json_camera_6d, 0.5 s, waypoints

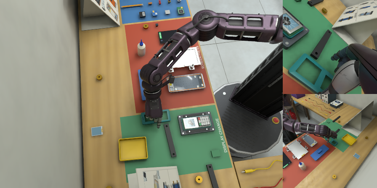R 60 85 895, 0 37 93, 14 92 -37, 60, tips 12 -10 103, 14 87 104, 4 37 68, -9 34 56, -18 33 50. Base. Camera 901, -1 -37 -93
{"arm": {"position": [0.060, 0.085, 0.895], "rotation": [0.991, -0.127, 0.049, 0.136, 0.920, -0.368], "gripper": 0.060, "thumb": [0.012, -0.010, 0.103], "index": [0.014, 0.087, 0.104], "middle": [0.004, 0.037, 0.068], "ring": [-0.009, 0.034, 0.056], "little": [-0.018, 0.033, 0.050]}, "base": [0.000, 0.000, 0.000]}

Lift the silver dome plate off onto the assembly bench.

{"arm": {"position": [0.072, 0.085, 0.891], "rotation": [0.991, -0.130, 0.041, 0.136, 0.918, -0.372], "gripper": 0.042, "thumb": [0.012, 0.001, 0.099], "index": [0.013, 0.071, 0.094], "middle": [0.005, 0.036, 0.062], "ring": [-0.009, 0.033, 0.056], "little": [-0.018, 0.033, 0.049]}, "base": [0.000, 0.000, 0.000]}
